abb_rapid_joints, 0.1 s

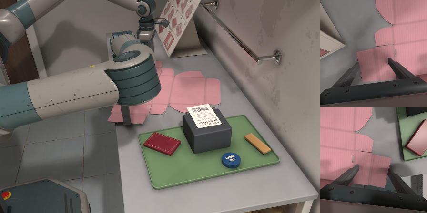R joints 105 23 -102 114 -80 78 -66, 509 -42 765, 0 1 -100, -43 -90 -1, 110. L joints 113 39 -124 87 111 -72 14, 673 306 754, -1 -2 -100, -42 -91 2, 110. Torso joints 473. Base. Camera 364 -959 1412, 22 79 -57, 96 -29 -4
T_ROB_R: MoveAbsJ [104.8,22.9,-102.2,114.2,-80.3,77.9,-65.8], vmax, fine, tool0;
T_ROB_R: g_MoveTo 110.1;
T_ROB_L: MoveAbsJ [112.9,39.3,-124.5,86.6,110.5,-72.0,13.5], vmax, fine, tool0;
T_ROB_L: g_MoveTo 109.5;
Set_torso [472.7];
Set_base [0.0,0.0,0.0];

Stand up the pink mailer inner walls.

T_ROB_R: MoveAbsJ [106.3,23.8,-100.0,114.6,-79.9,76.1,-65.8], vmax, fine, tool0;
T_ROB_R: g_MoveTo 100.1;
T_ROB_L: MoveAbsJ [112.6,39.1,-124.0,86.7,111.6,-72.0,13.1], vmax, fine, tool0;
T_ROB_L: g_MoveTo 104.5;
Set_torso [471.8];
Set_base [0.1,0.0,0.0];
